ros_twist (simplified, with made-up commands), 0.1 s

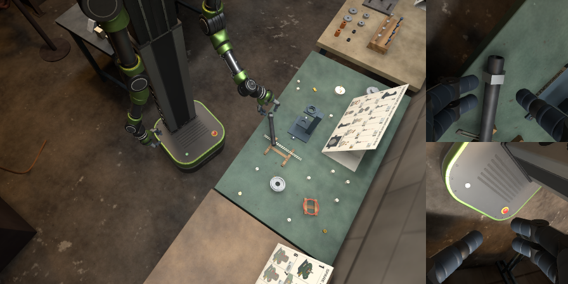R 102 -255 639, -4 54 -84, -72 57 40, 30, tips 0 -24 145, 12 23 146, -12 23 146. L 449 295 814, 31 18 -93, 55 77 33, 40, tips 0 29 145, 12 -28 147, -12 -28 147. Base. Camera 824 -387 2042, -32 24 -92, 63 77 -2

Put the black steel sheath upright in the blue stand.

right_twist: {linear: {x: 0.000, y: 0.000, z: 0.000}, angular: {x: 0.00, y: 0.00, z: 0.00}}
right_gripper: {position: 0.030}
right_thumb: {thumb_x: 0.000, thumb_y: 0.000, thumb_z: 0.000}
right_index: {index_x: 0.000, index_y: 0.000, index_z: 0.000}
right_middle: {middle_x: 0.000, middle_y: 0.000, middle_z: 0.000}
left_twist: {linear: {x: -0.001, y: 0.001, z: -0.015}, angular: {x: 0.00, y: 0.00, z: 0.00}}
left_gripper: {position: 0.040}
left_thumb: {thumb_x: 0.000, thumb_y: 0.000, thumb_z: 0.000}
left_index: {index_x: 0.000, index_y: 0.000, index_z: 0.000}
left_middle: {middle_x: 0.000, middle_y: 0.000, middle_z: 0.000}
cmd_vel: {linear: {x: 0.000, y: 0.000}, angular: {z: 0.00}}
